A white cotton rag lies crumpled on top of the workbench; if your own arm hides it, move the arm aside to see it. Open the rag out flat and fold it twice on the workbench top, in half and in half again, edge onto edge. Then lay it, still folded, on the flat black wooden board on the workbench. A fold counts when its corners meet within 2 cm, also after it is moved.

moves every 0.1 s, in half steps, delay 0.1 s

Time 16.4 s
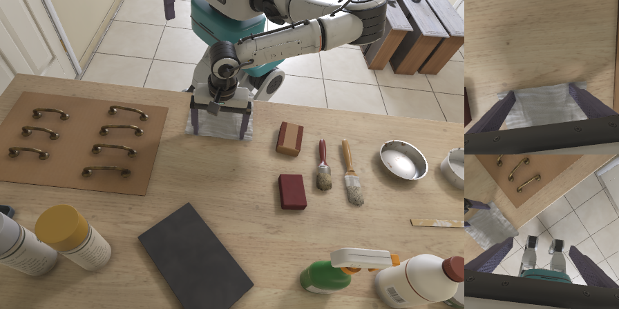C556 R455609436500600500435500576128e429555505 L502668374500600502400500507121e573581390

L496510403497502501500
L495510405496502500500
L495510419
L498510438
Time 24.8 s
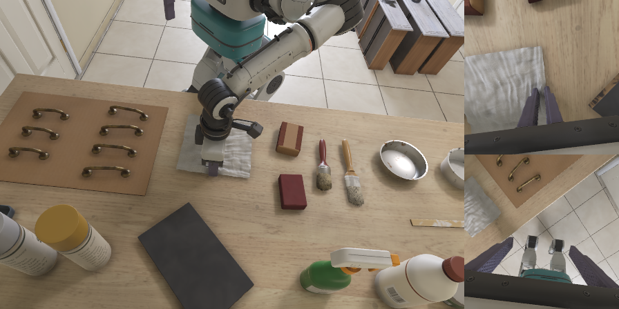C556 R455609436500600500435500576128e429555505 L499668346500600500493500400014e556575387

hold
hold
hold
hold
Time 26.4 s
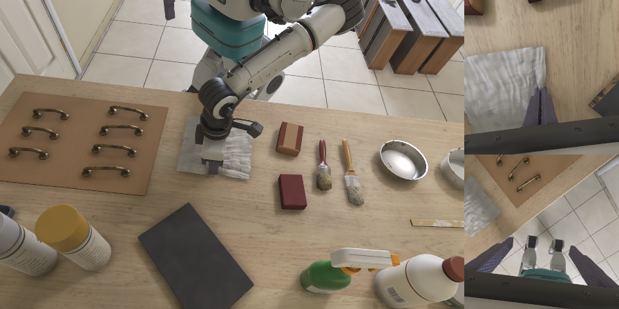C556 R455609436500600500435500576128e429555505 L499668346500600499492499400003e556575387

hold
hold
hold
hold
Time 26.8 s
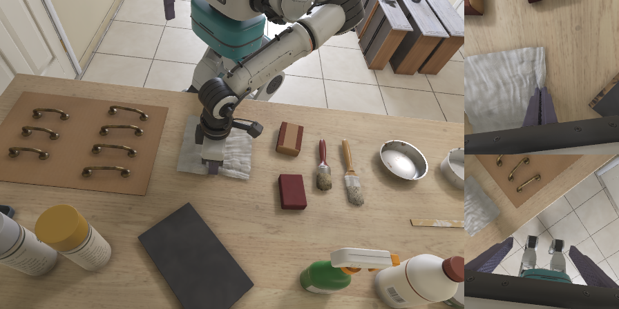C556 R455609436500600500435500576128e429555505 L499668346500600499492499400003e556575387

hold
hold
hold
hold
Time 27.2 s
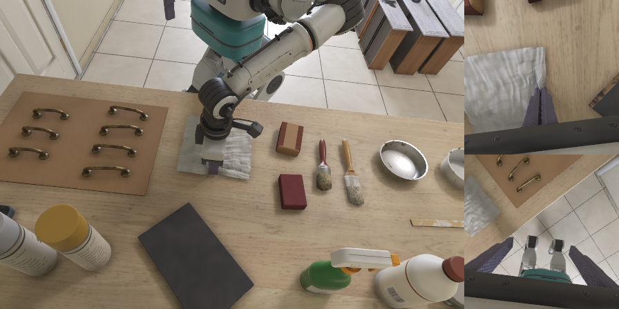C556 R455609436500600500435500576128e429555505 L499668346500600499492499400003e556575387

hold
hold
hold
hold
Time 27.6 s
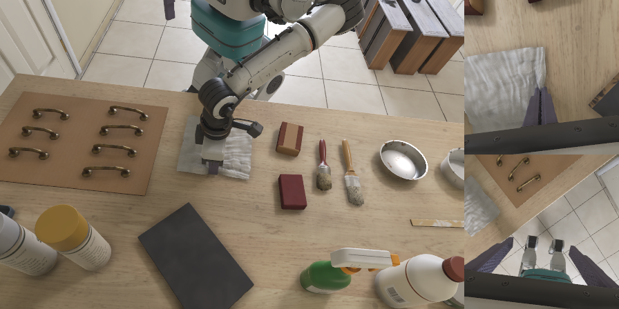C556 R455609436500600500435500576128e429555505 L499668346500600499492499400003e556575387

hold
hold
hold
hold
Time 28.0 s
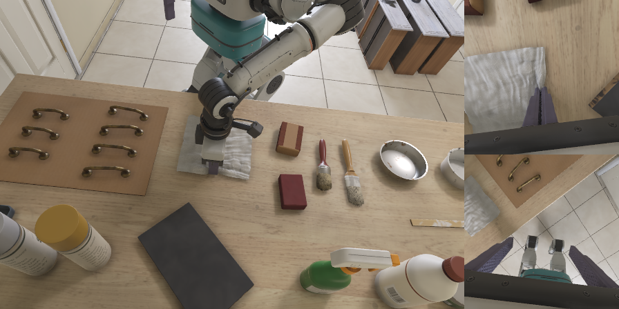C556 R455609436500600500435500576128e429555505 L499668346500600499492499400003e556575387

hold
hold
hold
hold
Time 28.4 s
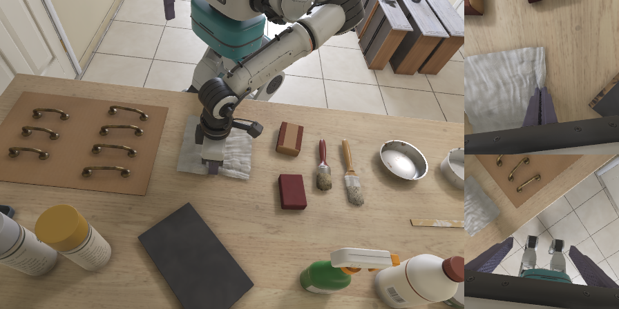C556 R455609436500600500435500576128e429555505 L499668346500600499492499400003e556575387

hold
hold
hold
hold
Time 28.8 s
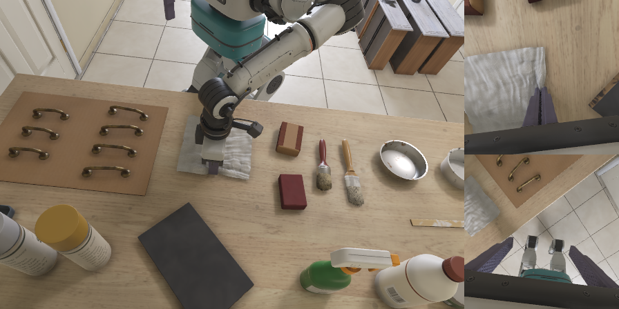C556 R455609436500600500435500576128e429555505 L499668346500600499492499400003e556575387

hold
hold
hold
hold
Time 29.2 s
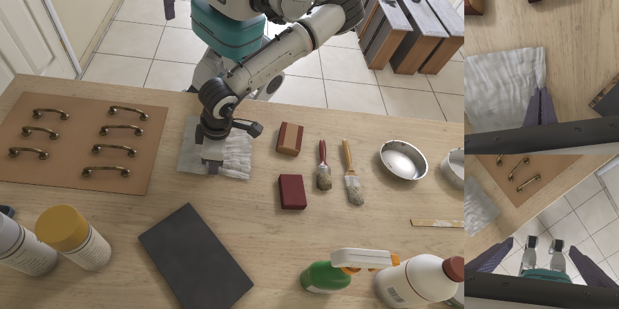C556 R455609436500600500435500576128e429555505 L499668346500600499492499400003e556575387

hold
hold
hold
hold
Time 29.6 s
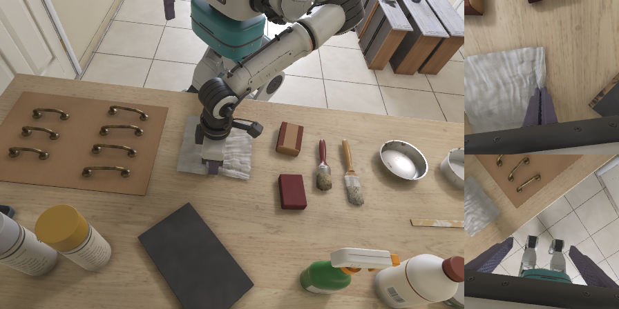C556 R455609436500600500435500576128e429555505 L499668346500600499492499400003e556575387

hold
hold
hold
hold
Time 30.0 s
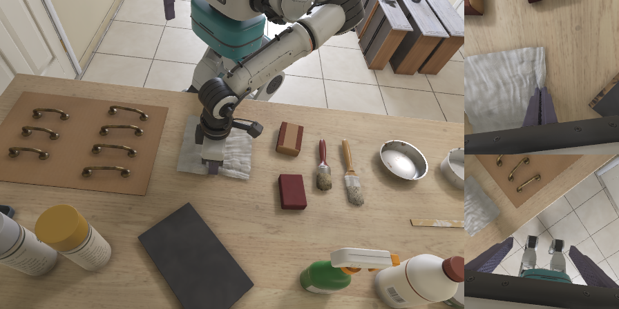C556 R455609436500600500435500576128e429555505 L499668346500600499492499400003e556575387

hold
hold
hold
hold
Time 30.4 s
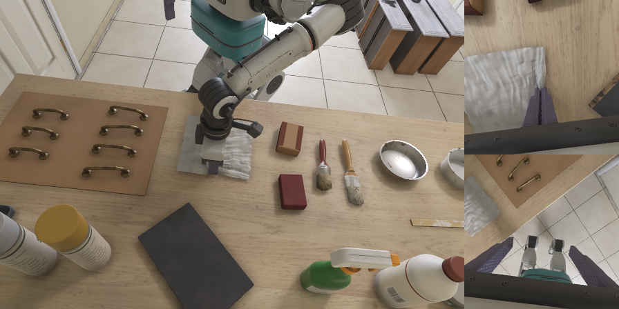C556 R455609436500600500435500576128e429555505 L499668346500600499492499400003e556575387

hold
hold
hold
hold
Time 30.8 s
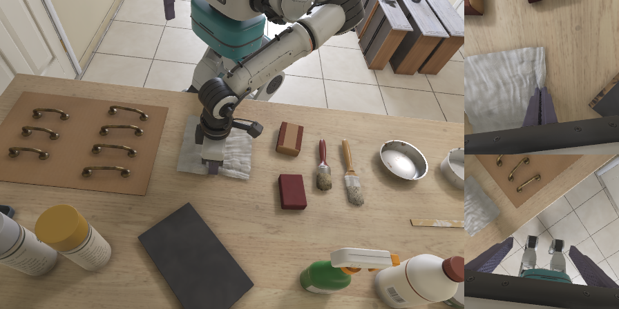C556 R455609436500600500435500576128e429555505 L499668346500600499492499400003e556575387

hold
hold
L503486508e503484508
L504464522496498498500
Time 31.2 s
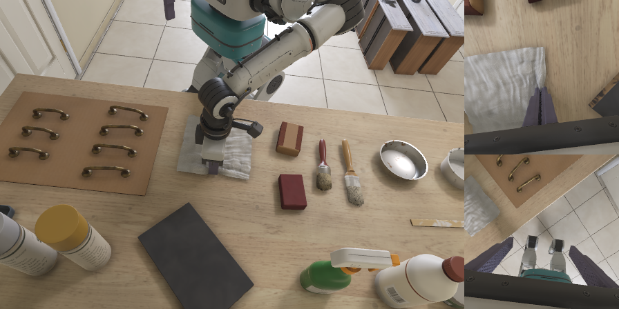C556 R455609436500600500435500576128e429555505 L499668346500600499493499400003e556575387

L503448538487500500500
L503448551481500502500
L504458561478500502500
L504470570478500500500
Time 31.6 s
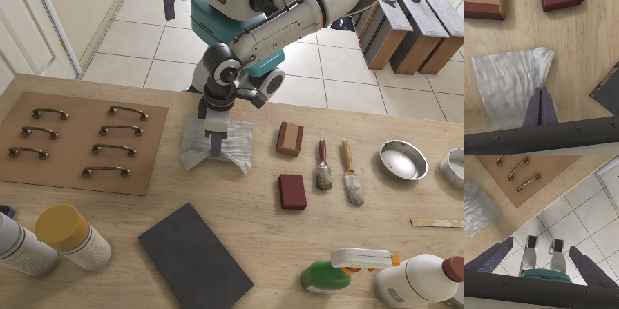C556 R455609436500600500435500576128e429555505 L500658355499599489493489401003e563567394

L503482576479500501500
L504492579482500500500e519472537
L506502575484500501500e515486523
L504510570487500500500e512500506
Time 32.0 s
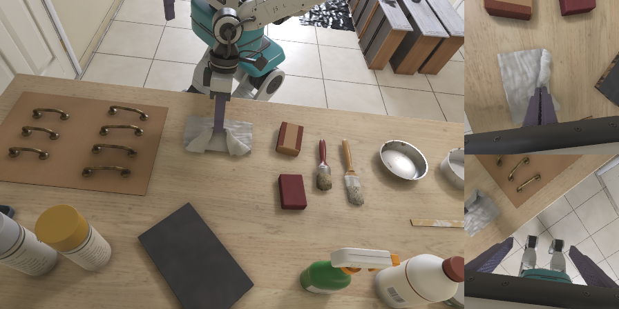C556 R455609436500600500435500576128e429555505 L501654372498596473493472404003e569559403

L503514560491500500500e505508494
L503516547496500500500e496502495
L502512526497500501500e494496499
Le496498500
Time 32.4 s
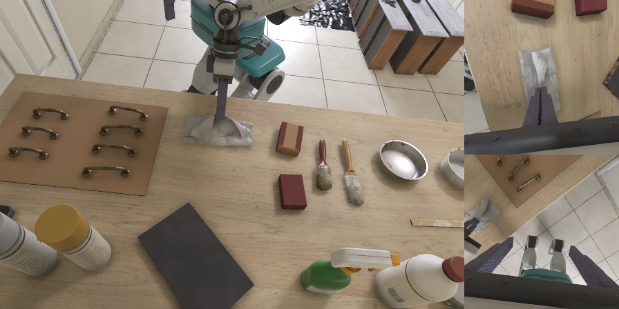C556 R455609436500600500435500576128e429555505 L502657384498594466493466406003e571559404

L499502502
hold
hold
L501516512
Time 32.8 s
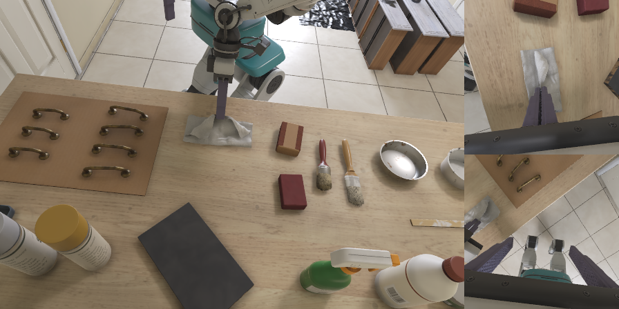C556 R455609436500600500435500576128e429554505 L502657384497594466493465406003e570559404

L500534522
L501536521504500497500e480514478
L500530513504500497518e491528470
L501520507503500499500e498522478
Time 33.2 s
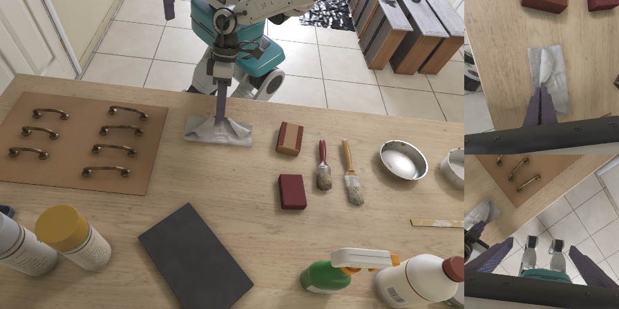C556 R455609436500600500435500576128e429555505 L502664388499594467493467406003e567560401

Le499508493
hold
hold
hold
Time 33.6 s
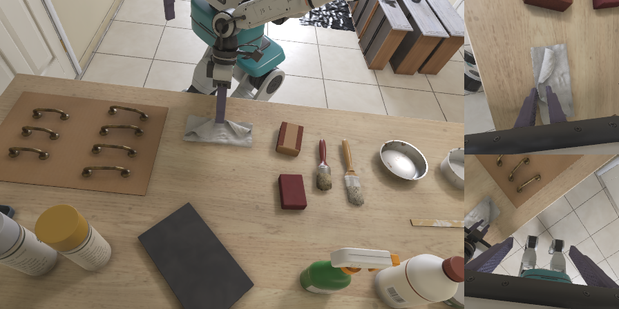C556 R455609436500600500435500576128e429554505 L502665388499595468493468406021e566562398

hold
hold
L500474509502500501500
L502452514504504500503
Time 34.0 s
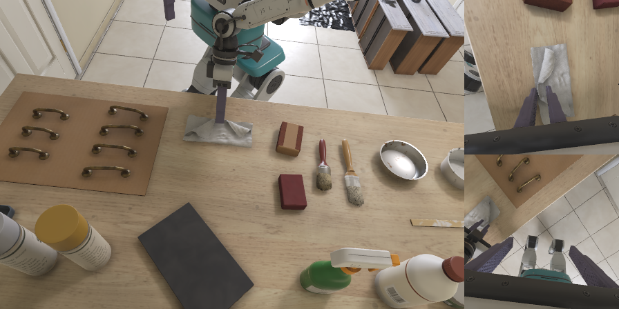C556 R455609436500600500435500576128e429554505 L502665389499595468493468406021e566562398

L501452507507528495500
L500464496509552491508
L499472484511566488500
L499476479511574488504
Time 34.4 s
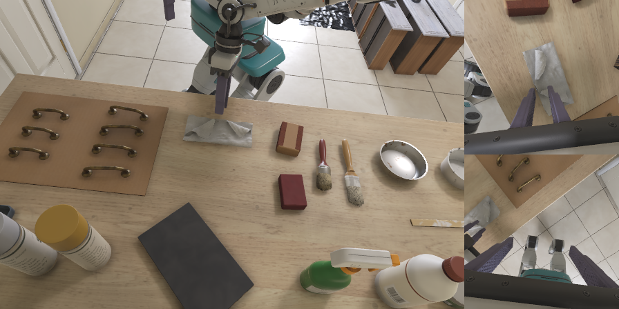C556 R455609436500600500435500576128e429555505 L502655389495597474466474409029e576565401

L499476479511576488500
L499478479512576486505
L498478478510578485500
L499478477509578487504
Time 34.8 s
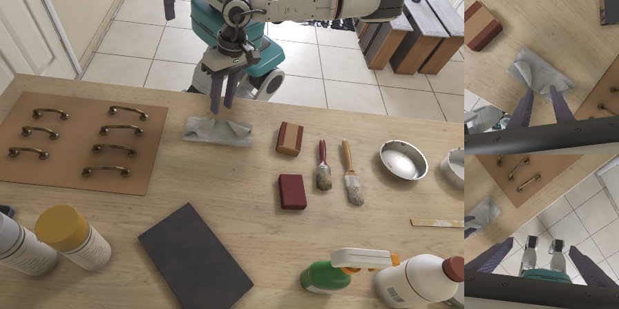C556 R455609436500600500435500576128e429554505 L502650385493599487420487441038e581574398

L500478478511576488500
L499478479511572488500
L498482483507560490500
L499488488505544494500
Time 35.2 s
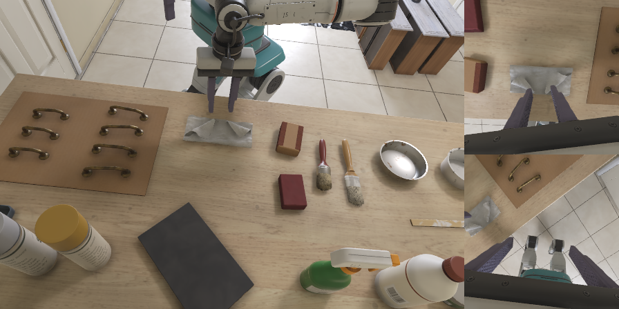C556 R455609436500600500435500576128e429554505 L502645380498600498400498492042e577574396

L499494493504522497500
L499498497500506500503
hold
hold
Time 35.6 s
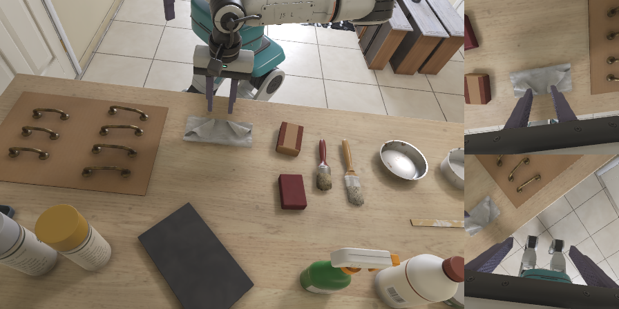C556 R455609436500600500435500576128e429554505 L501643379500600500400500507043e575573395

L500500500500500500500
hold
hold
L500518487500500500522
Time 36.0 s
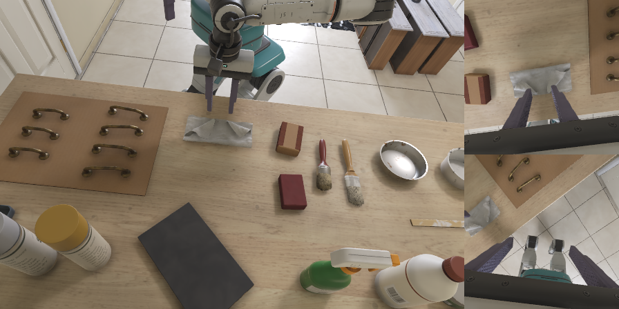C556 R455609436500600500435500576128e429555505 L501643379500600500400500507045e575573395

L500540470500500500540
L499558459500498500540
L497566453500498500531
L498568465
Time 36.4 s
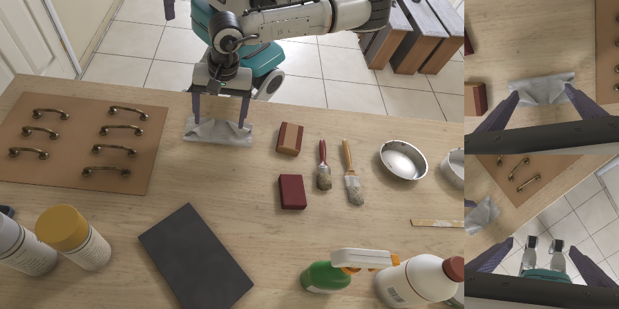C556 R455609436500600500435500576128e429555505 L501653372500600500400500506115e573576392

L499562479
L500548491
L499536497
L500528500
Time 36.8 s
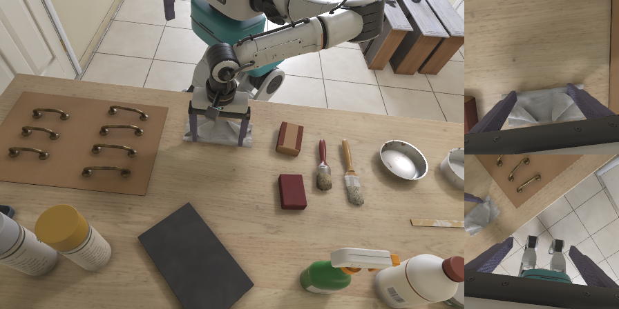C556 R455609436500600500435500576128e429554505 L501665368500600500400500506116e571579389

L500520500
L500512500
hold
hold
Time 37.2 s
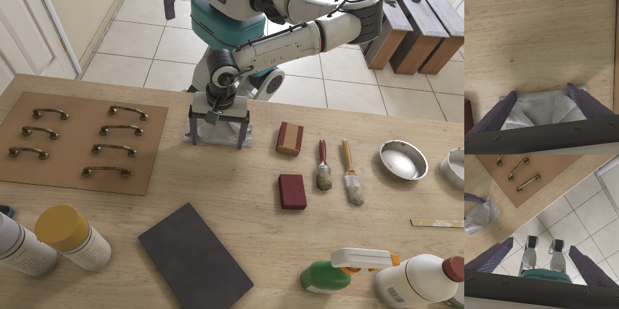C556 R455609436500600500435500576128e429554505 L501668368500600500400500506116e570580389

L501508523
L503508547502500501500
L505508568504500500500
L506508580
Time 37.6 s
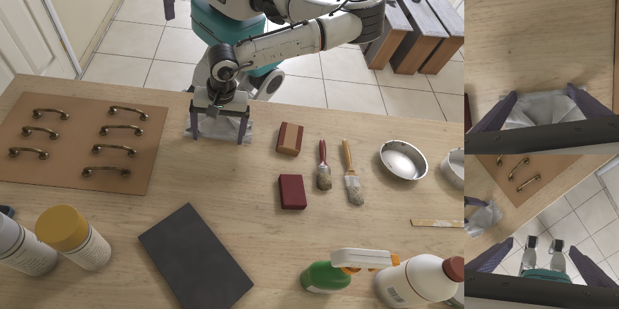C556 R455609436500600500435500576128e429555505 L501668374500600500400500506116e571580389

L506508584504500500500
L508508585507500499500
L508508585
L508508585506500501500
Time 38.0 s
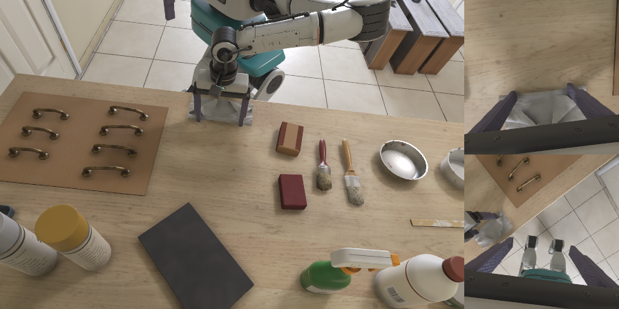C556 R455609436500600500435500576128e429555505 L502668391500600503400500506116e574580391

L508508585507502499500
L507508582
L506508571504500500500
L505508555504500500500
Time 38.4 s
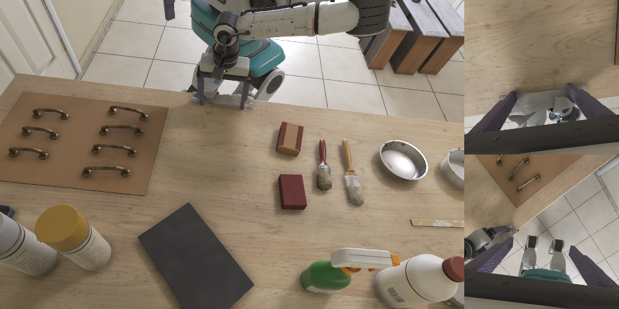C556 R455609436500600500435500576128e429555505 L504668408500600505400500507116e574577392

L504508531
hold
hold
hold
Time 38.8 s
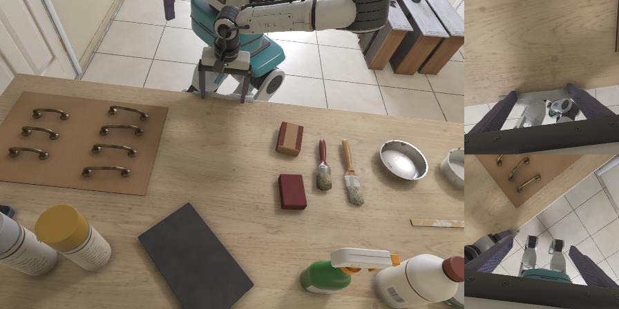C556 R455609436500600500435500576128e429555505 L504668413500600506400500507116e572576392

hold
L502508483
L501508460
L497508436497500501500
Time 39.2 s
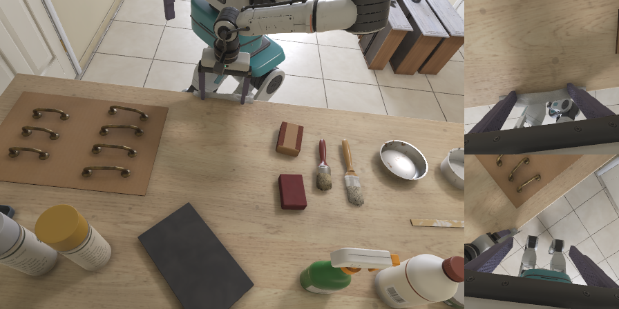C556 R455609436500600500435500576128e429555505 L504668411500600507400500507116e573577392

L497508424496500500500
L497508419496500500500
L497508419496500500500
L497508419494500499500
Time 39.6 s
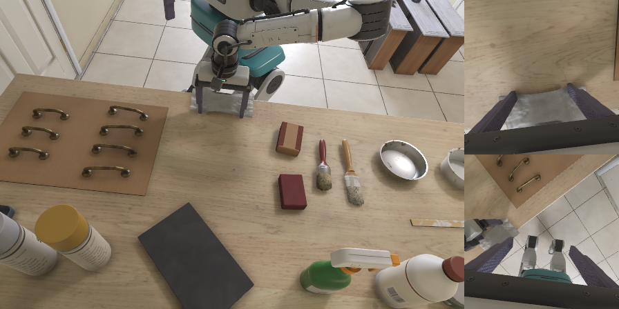C556 R455609436500600500435500576128e429555505 L503668396500600505400500507116e575580391

L497508419493500501500
L499508419
L499508420496500500500
L498508434
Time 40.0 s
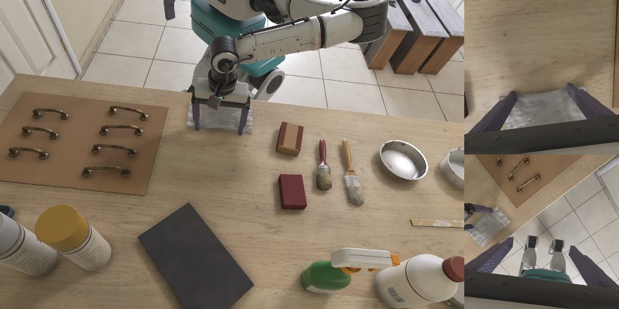C556 R455609436500600500435500576128e429554505 L502668379500600503400500507116e573580390

L498508452496500500500
L499508472496500500500
hold
hold
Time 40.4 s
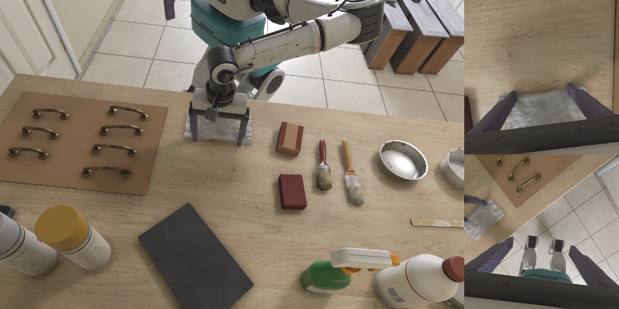C556 R455609436500600500435500576128e429554505 L501668371500600501400500507116e571580389

hold
L504488497
L503466499500500500490
L500440513499500502490
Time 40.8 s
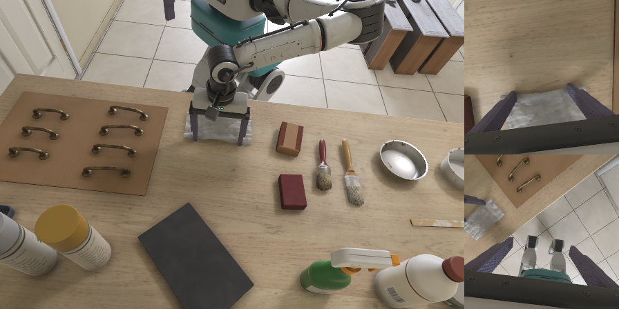C556 R455609436500600500435500576128e429555505 L501666370500600500400500507116e571580389

L501426528498500499460
L503424538498500499460
L502430539500500500460
L501446532503500499476
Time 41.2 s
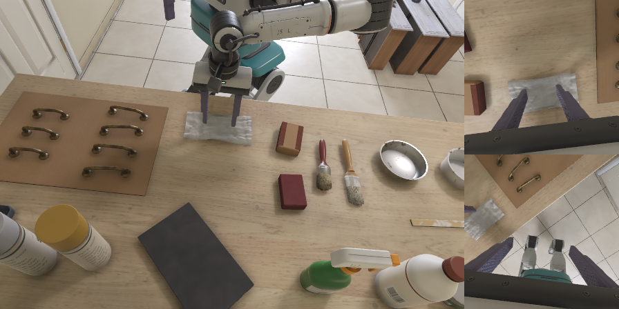C556 R455609436500600500435500576128e429555505 L501650377499600499400499507056e575576393

L502462522
L501480512
hold
hold
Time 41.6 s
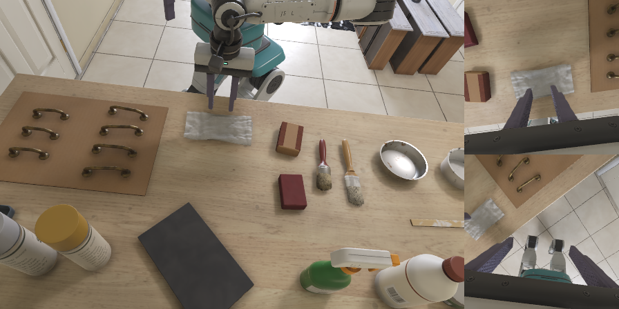C556 R455609436500600500435500576128e429555505 L502643381500600500400500507042e576574395

L500502500500500500500
hold
L500504500
L499520502
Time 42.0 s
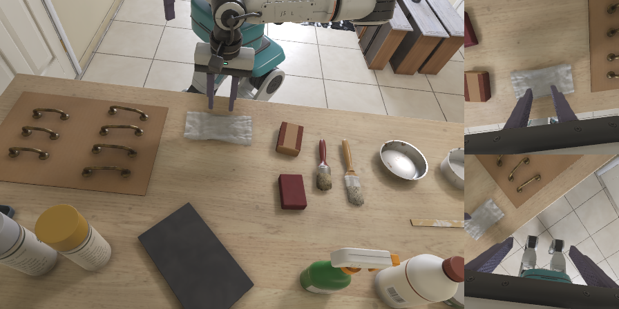C556 R455609436500600500435500576128e429555505 L502643381500600500400500507042e576574395

L499542506
L502560510
L502572510
L501570507
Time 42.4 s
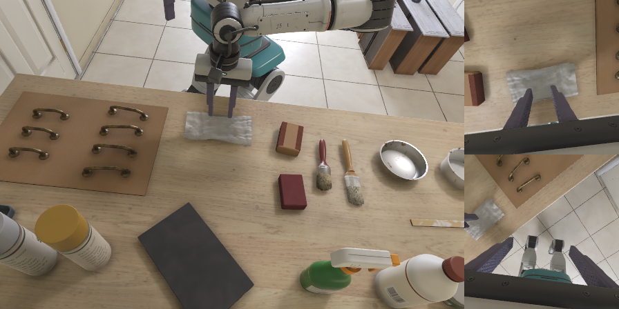C556 R455609436500600500435500576128e429555505 L502654382500600500400500507042e576576393

L500560504
L499544502
L500530500
L500524500
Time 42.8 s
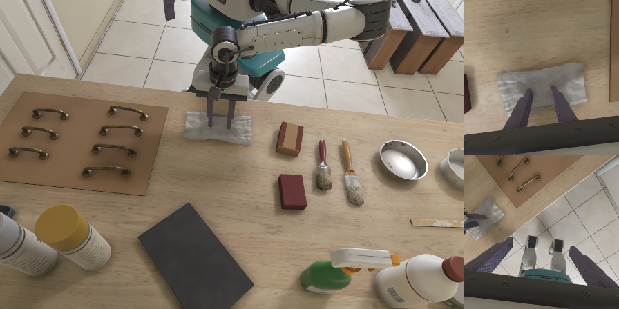C556 R455609436500600500435500576128e429554505 L502666383500600500400500507042e574579391

L500520500
L500512500
L500508500500498500495
hold
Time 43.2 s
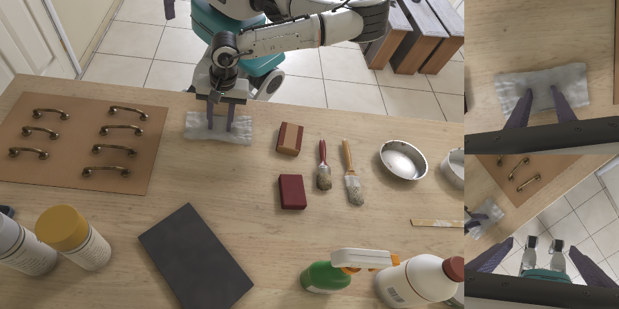C556 R455609436500600500435500576128e429554505 L502668383500600500400500507042e574580390

hold
hold
L502508501500500500495
hold
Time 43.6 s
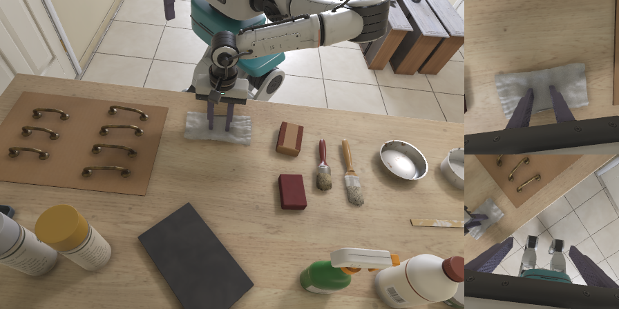C556 R455609436500600500435500576128e429555505 L502668383500600500400500506032e574580390

L503508499502500501495
hold
L502508501501500498495
hold
